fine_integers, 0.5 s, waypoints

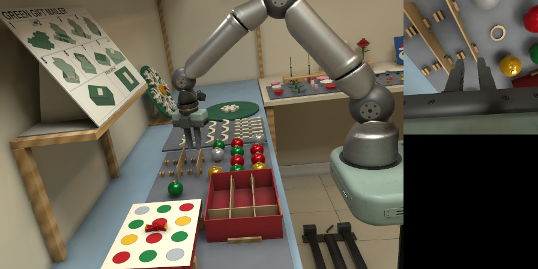R 564 -99 111, 0 1 -100, -94 35 0, 20. Base. Camera 384 972 551, 13 -93 -35, -99 -8 -14
56359,-9937,11070,-17880,25819,86,2008,0,0,0

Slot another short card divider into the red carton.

62507,-19033,10677,-22081,22284,-19,2007,0,0,0
